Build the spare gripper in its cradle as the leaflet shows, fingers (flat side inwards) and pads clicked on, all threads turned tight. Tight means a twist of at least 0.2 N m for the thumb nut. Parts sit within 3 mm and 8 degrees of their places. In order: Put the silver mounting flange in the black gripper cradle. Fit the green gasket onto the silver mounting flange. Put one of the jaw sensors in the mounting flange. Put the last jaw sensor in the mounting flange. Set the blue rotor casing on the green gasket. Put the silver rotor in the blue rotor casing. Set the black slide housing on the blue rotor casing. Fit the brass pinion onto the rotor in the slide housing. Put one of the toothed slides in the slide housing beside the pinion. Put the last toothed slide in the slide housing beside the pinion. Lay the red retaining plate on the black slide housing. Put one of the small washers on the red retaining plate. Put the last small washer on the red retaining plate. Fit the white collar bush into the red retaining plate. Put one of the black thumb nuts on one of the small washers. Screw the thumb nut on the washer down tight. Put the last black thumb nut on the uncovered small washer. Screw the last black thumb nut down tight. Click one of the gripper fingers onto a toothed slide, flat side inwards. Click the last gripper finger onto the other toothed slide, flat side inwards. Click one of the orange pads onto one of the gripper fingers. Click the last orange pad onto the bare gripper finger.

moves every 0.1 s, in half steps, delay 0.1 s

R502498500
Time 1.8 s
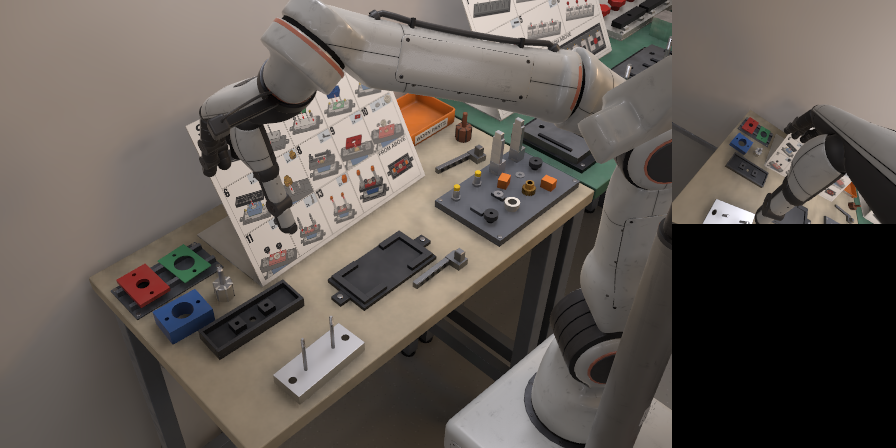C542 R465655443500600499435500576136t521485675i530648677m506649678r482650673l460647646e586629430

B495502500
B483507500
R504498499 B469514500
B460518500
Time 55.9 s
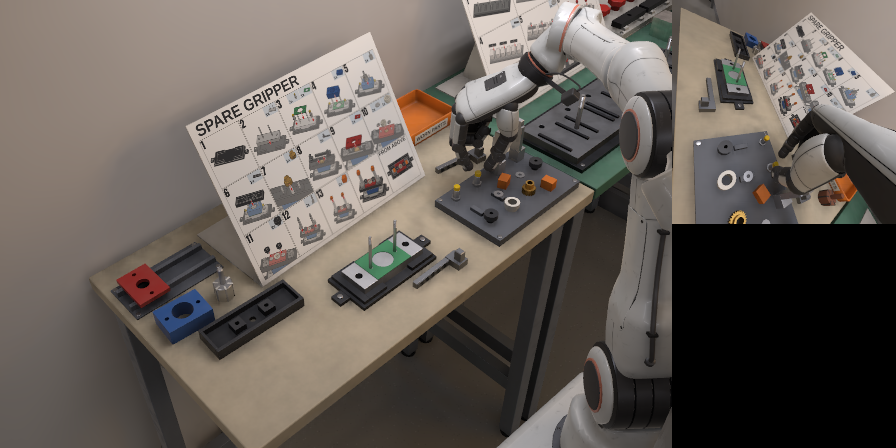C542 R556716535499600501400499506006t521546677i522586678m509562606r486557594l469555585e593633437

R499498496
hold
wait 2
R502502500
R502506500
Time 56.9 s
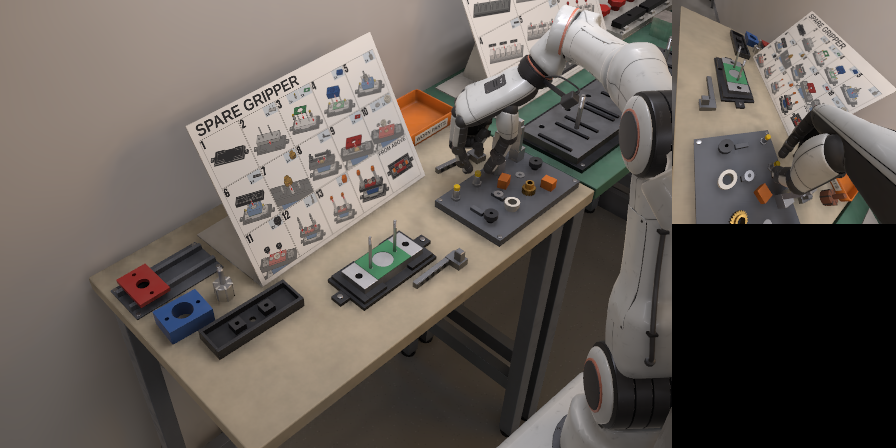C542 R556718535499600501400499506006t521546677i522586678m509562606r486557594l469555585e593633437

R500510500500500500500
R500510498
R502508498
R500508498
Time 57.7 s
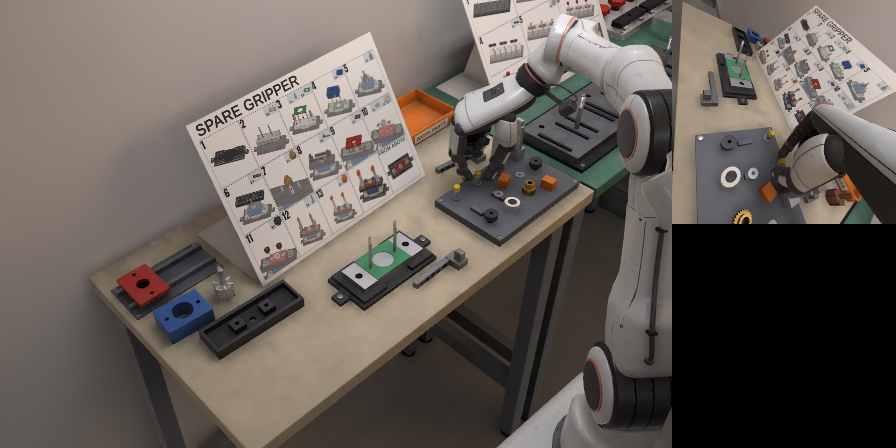C542 R556722535499600500400499505006t521547677i522586678m509562606r486557594l469555585e593634439

hold
Rt500506500i500495500
hold
Rt500506500i500495500
Rt500505500i501495500
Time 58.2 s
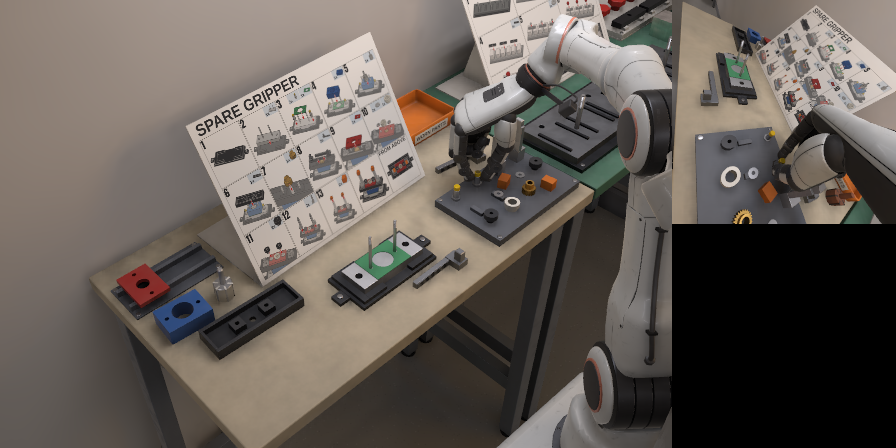C542 R556722535499600500400499505000t521551677i522582678m509562606r486557594l469555585e593634439

Rt501503499i501497499m500500499
Rt501506497i501493497m500500496r500500497l501501497
Rt501510496i501490496m500499495r500500496l501501496
Rm500500495r500500496l502501496
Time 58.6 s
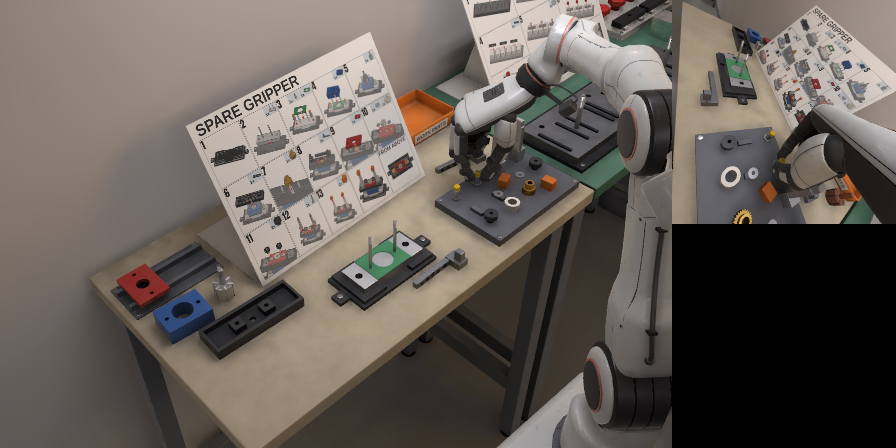C542 R556722535499600500400499505000t521552676i523581678m509562603r486557592l470556583e593634438

Rm500500495r500500496l501501496
Rm500500495r500500496
Rm500500496r500501496l500501497
Rm500500496r500501496l500501497
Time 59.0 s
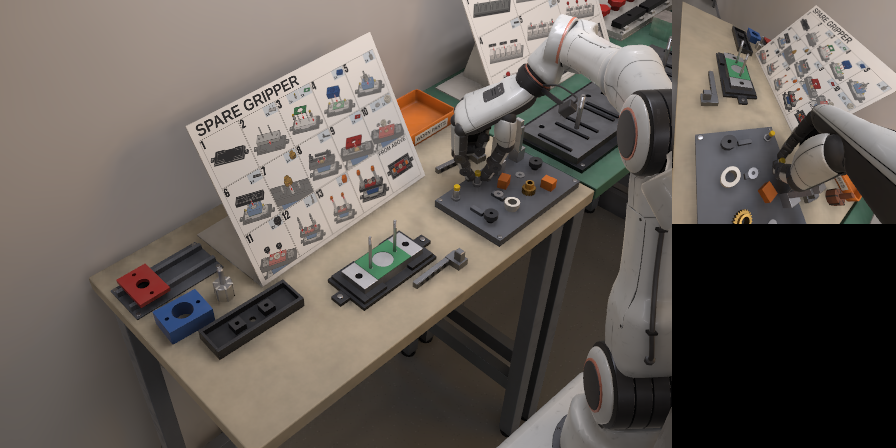C542 R556722535499600500400499505000t521552676i523581678m509562598r486557588l470557579e593634439

Rm500500496r500501496l500501497
R500496498
R500490498m500500496r499501496l500501497
R500480500
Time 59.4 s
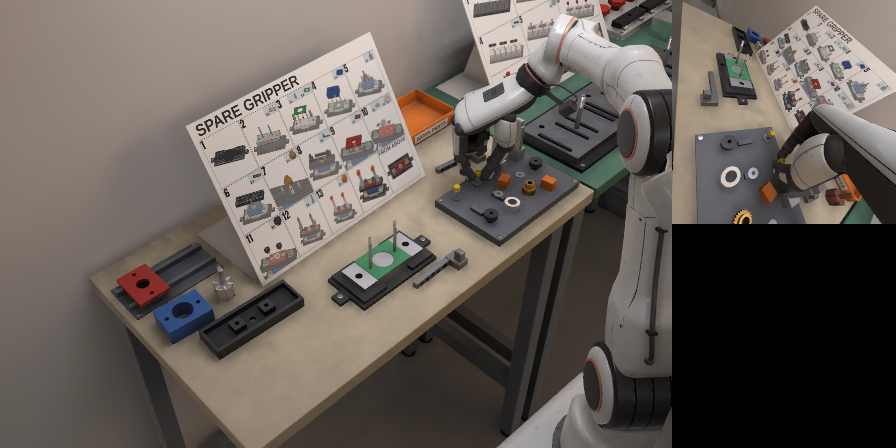C542 R556722535499600500400499505000t521552676i523581678m509562593r486558583l470558575e593634438

R500470498m500501497r499502498l500501498
R500462498
R500456498m500502498r500502499
R500456498
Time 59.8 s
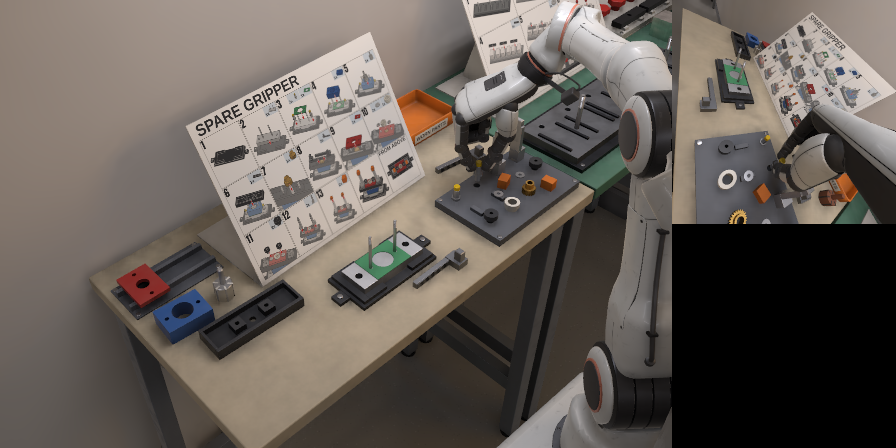C542 R556715535499600501400499505000t521552676i523581678m510563590r485560580l469559573e593633437

R500462498
R502476500
R500490498
hold
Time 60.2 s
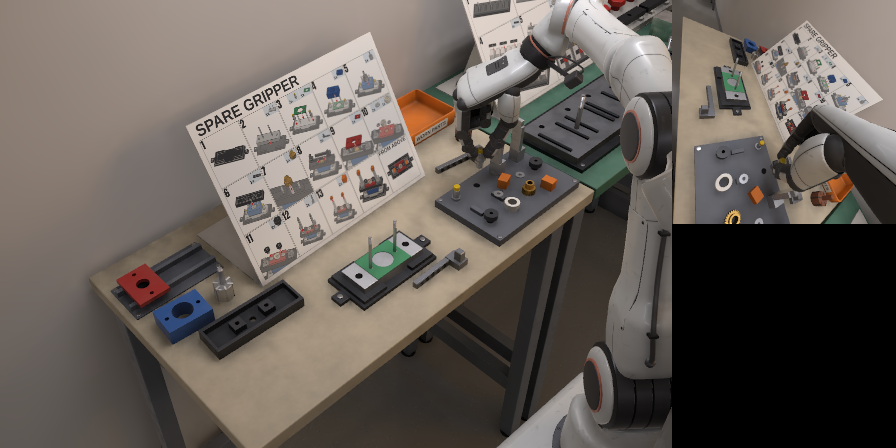C542 R557708535499600501400499505000t521552676i523581678m510564589r486560580l469559573e593633436

hold
R500498500
R497496493
R489492482
R478486467
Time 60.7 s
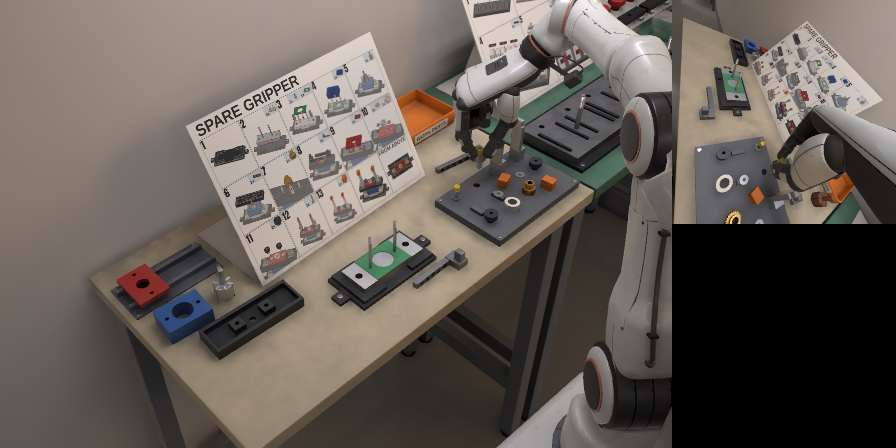C542 R556708534499600500400499505000t521552676i523581678m510564589r486560580l469559573e593633436

R468478455
R458472443
R449466429500500502500
R442464421
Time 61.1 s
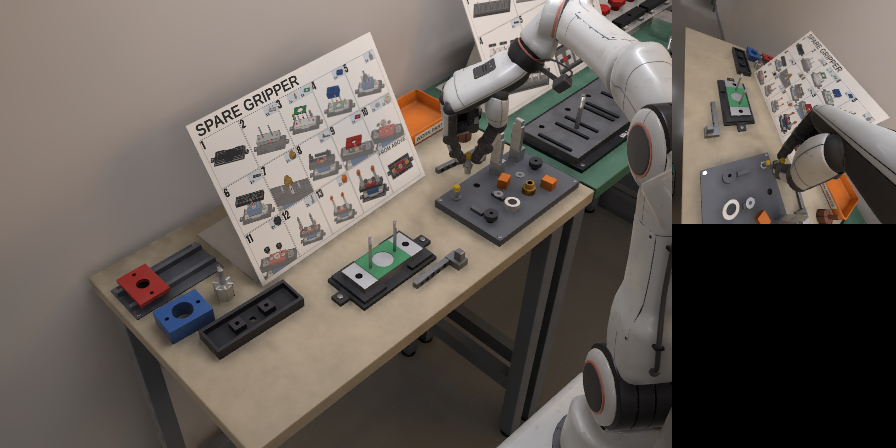C542 R548704523499600501400499505000t521552676i523581678m510564589r486560580l469559573e592630427

R441464419500500502500
R438464420
R436464422499500504500
R434464424
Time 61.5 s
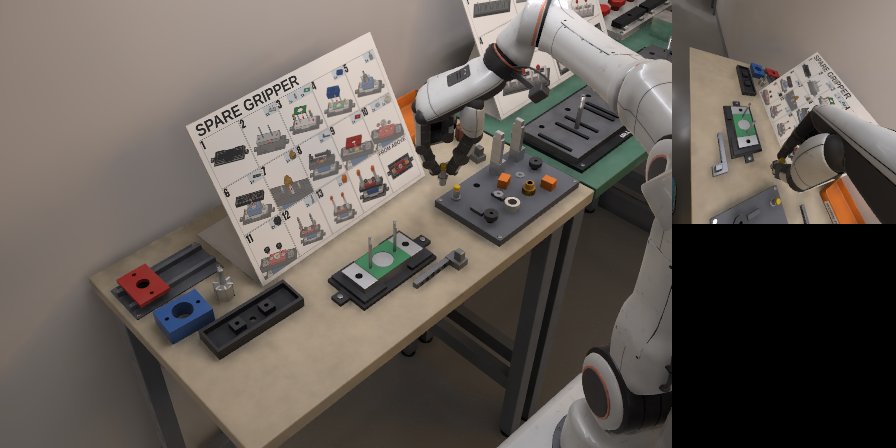C542 R534696506499600501400499505000t521552676i523581678m510564589r486560580l469559573e593629411

R431464427
R427464428
R426464432499500504500
R426464432
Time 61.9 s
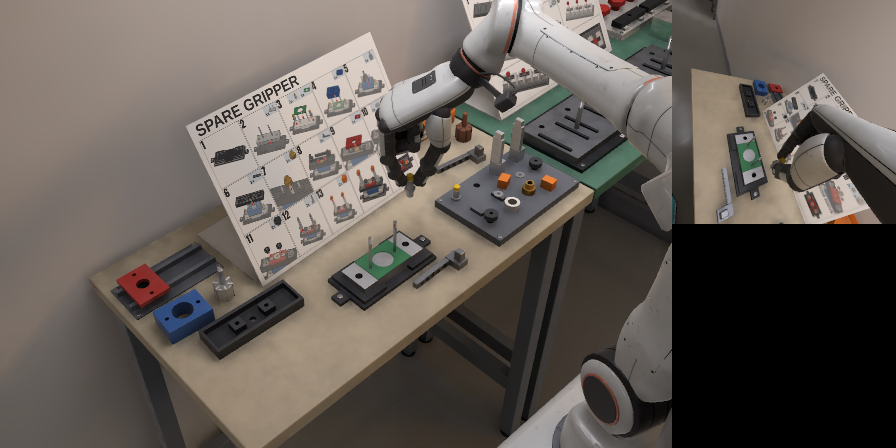C542 R519689490498600501400498505000t521552676i523581678m510564589r486560580l469559573e597629401

R426466432
R430486439
R439524449499500504500
R458560465
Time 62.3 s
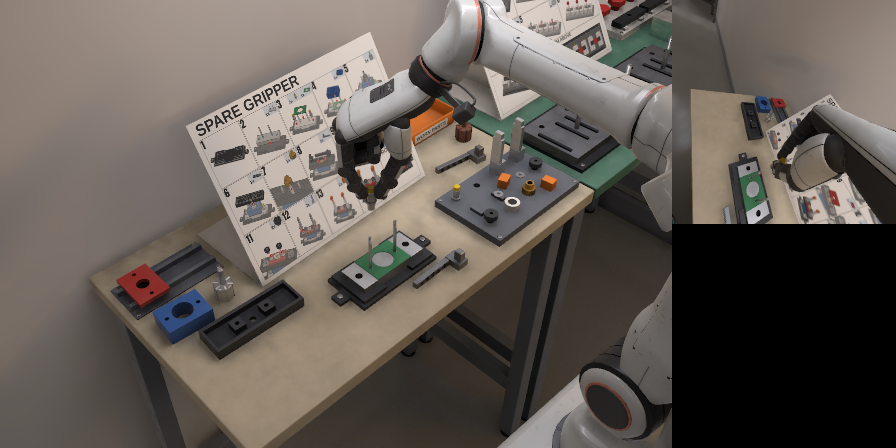C542 R503685476498600501400498505000t521552676i523581678m510564589r486560580l469559573e601629399

R481584484
R496590497
R504584503501500504500
R504566503
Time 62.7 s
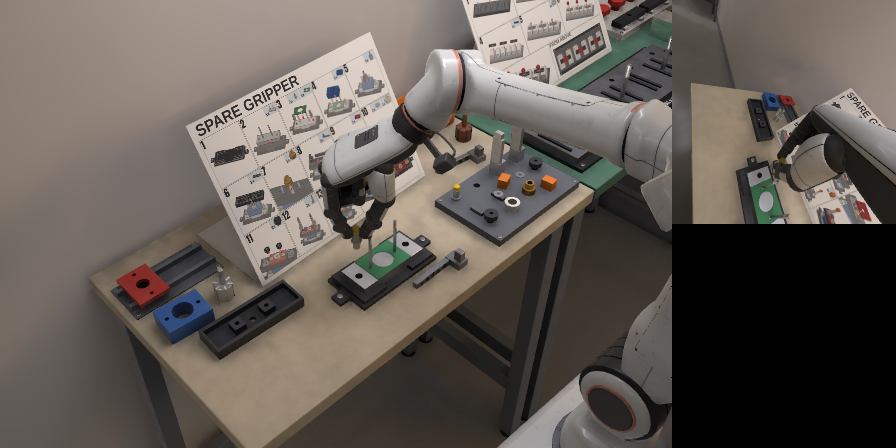C542 R499702473497600500400497505000t521552676i523581678m510564589r486560580l469559573e602629399

R504554503
R502542502
R502528502
R502514500
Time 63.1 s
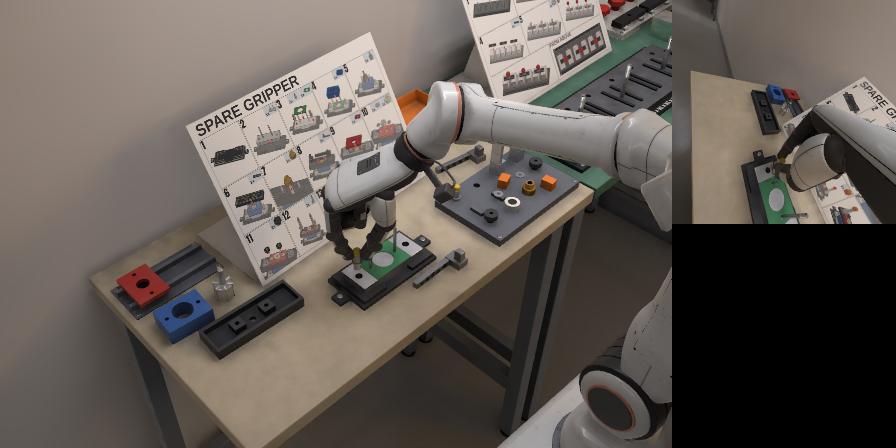C542 R499712473496600501400496505000t521552676i523581678m510564589r486560580l469559573e601629400

R502506500
hold
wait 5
R502498502
hold
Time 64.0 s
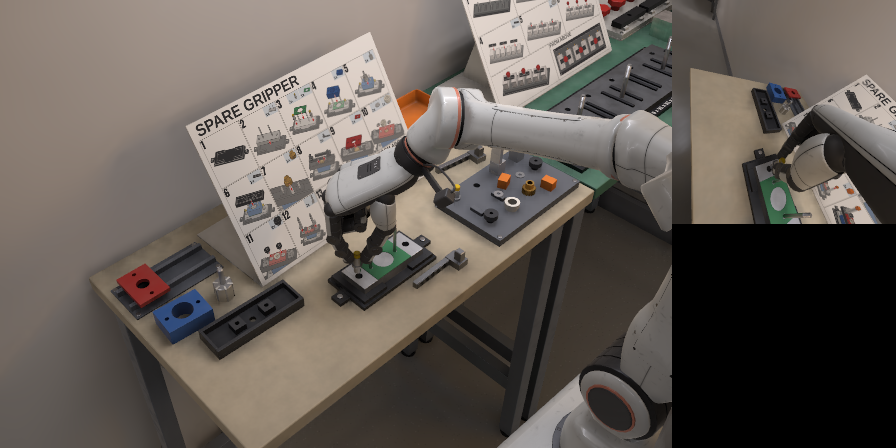C542 R499714473495600501400495505000t521552676i523581678m510564589r486560580l469559573e601629401

R502500500
hold
hold
R502500498
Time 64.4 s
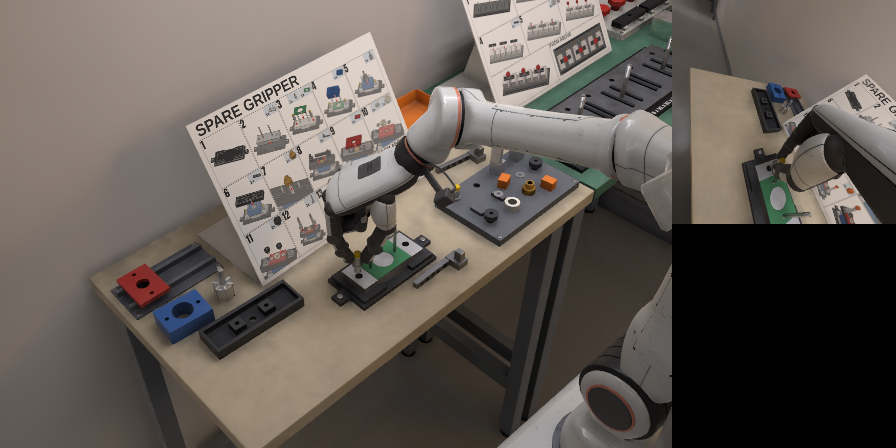C542 R499715473495600501400495505000t521552676i523581678m510564589r486560580l469559573e600629401

R503504496
R503506496
R502506498
R502506498
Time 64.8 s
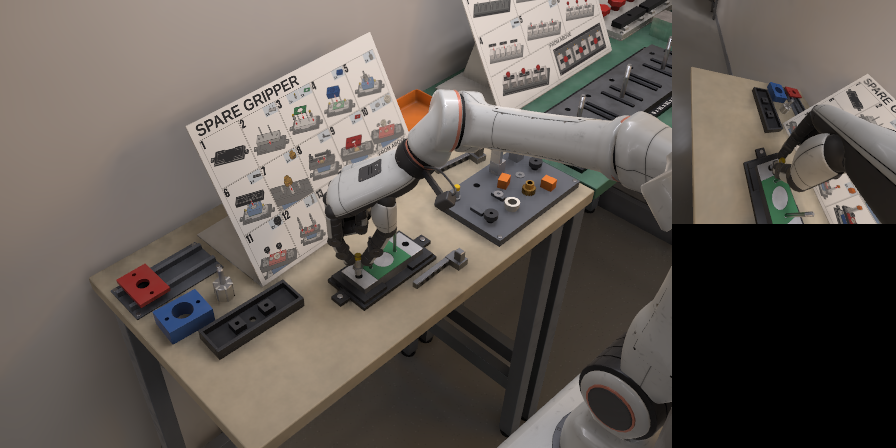C542 R499715473495600501400495505000t521552676i523581678m510564589r486560580l469559573e601629400

R502506498498500500500
R502504498
R502504500
R502504500
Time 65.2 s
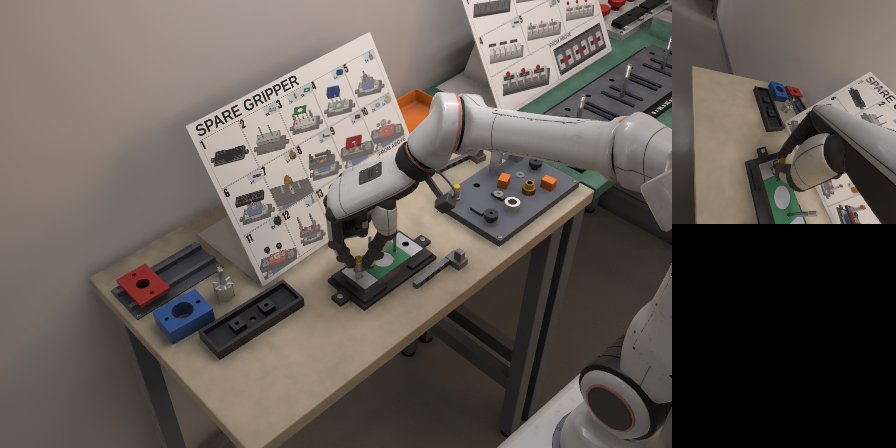C542 R499717473496600500400496505000t521552676i523581678m510564589r486560580l469559573e600629401

R500506500
R500506500
R502506500
R502506500
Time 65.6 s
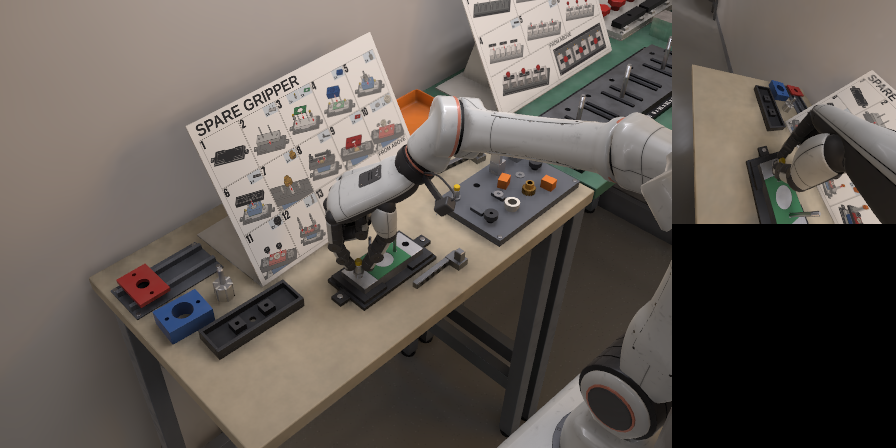C542 R499718473496600500400496505000t521552676i523581678m510564589r486560580l469559573e600629401

R502508500
R500506500
R500504500
R502504500
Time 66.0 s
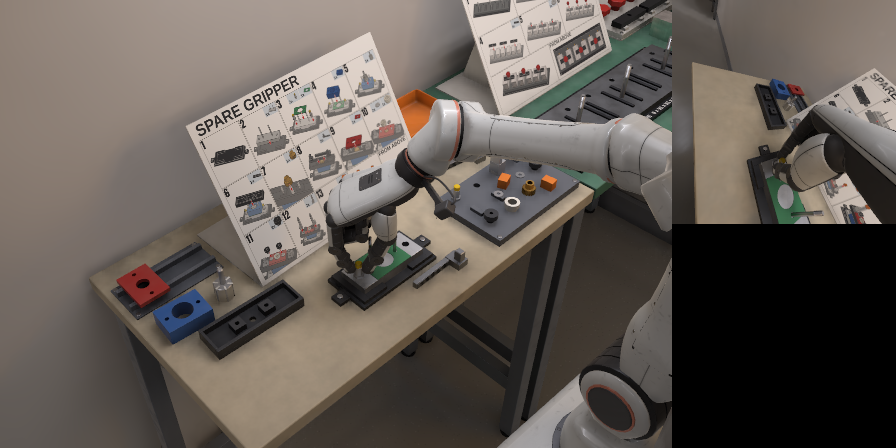C542 R499720473496600500400496505000t521552676i523581678m510564589r486560580l469559573e600629401

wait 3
R500502498t501505499i501496499
Rt501500500i500499500
Rt500499500i500501500
Rt500498500i500502500
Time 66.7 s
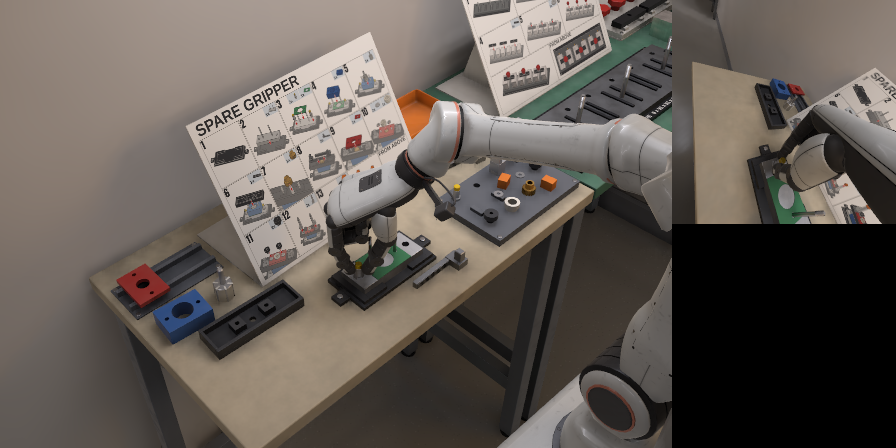C542 R499721473496600500400496505000t521552676i523581678m510564589r486560580l469559573e600629402

R502500500t500498500i500502500
Rt500497500i499503500
hold
Rt500498500i499502500m500498504r500499502l501498503
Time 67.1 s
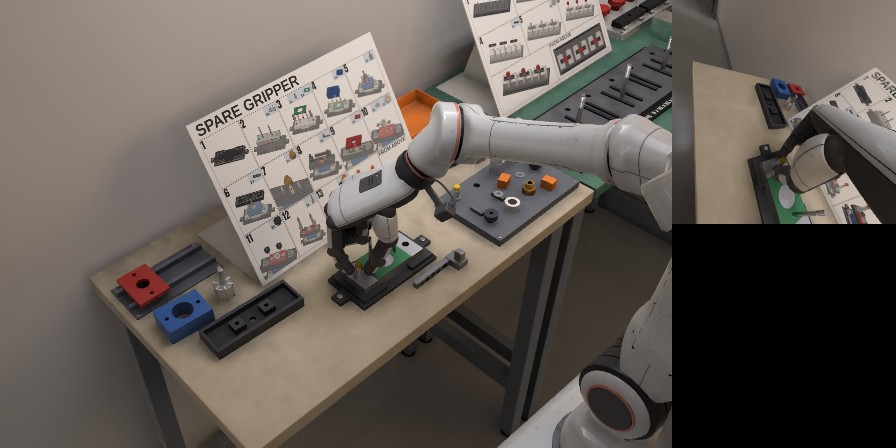C542 R499721473496600500400496505004t521549677i522584678m510564589r486560580l469559573e600629402

Ri500502500m500499506r500495505l501497504
Rt500499500m499498511r500498509l501497508
Rt500499500m499500507r500499506l500499505
Rr500500504l500500503
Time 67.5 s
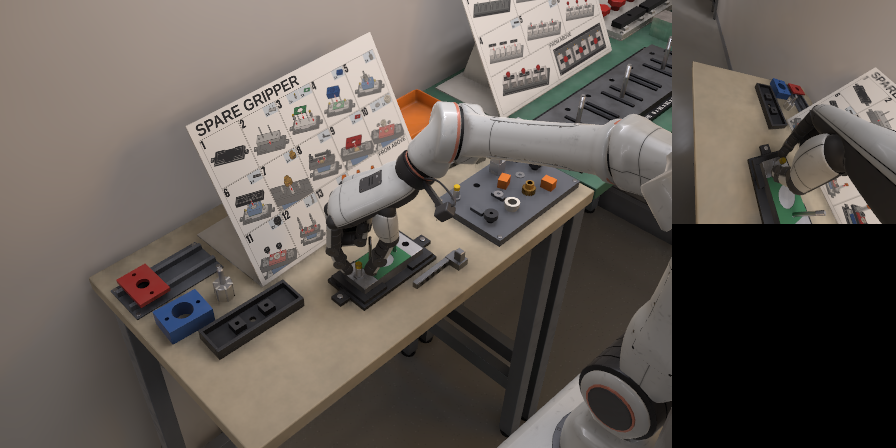C542 R499721473496600500400496505005t521547676i522586678m510563595r486557585l469556577e600629402

R500494500m500500503r500500503l501500502
R500488500m500500503r500500503l501499504
R502476500m500500503r500500503
R502460500m500500503r500500503
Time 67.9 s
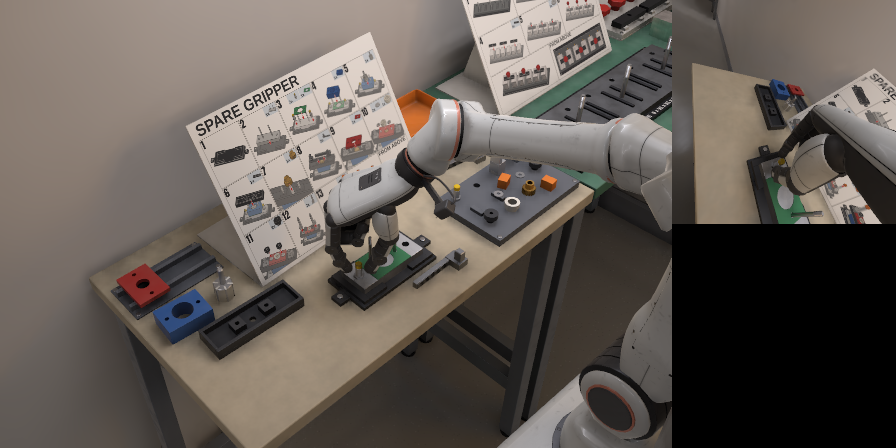C542 R499720473496600500400496505006t521547676i522586678m509562601r486557591l470555582e600629401

R502440502m500500503l500500501
R502424502
R513424515500504498500m500500502
R534434535500510498500
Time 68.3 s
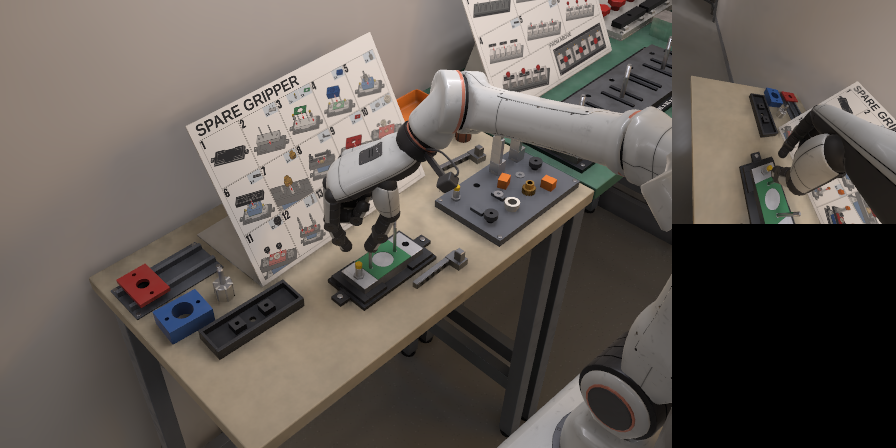C542 R499705473495600501400495506006t521547676i522586678m509562605r486557593l469555584e602629399

R552458557498516498500
R565486572498520498500
R570508577498522498500
R570514579498524498500
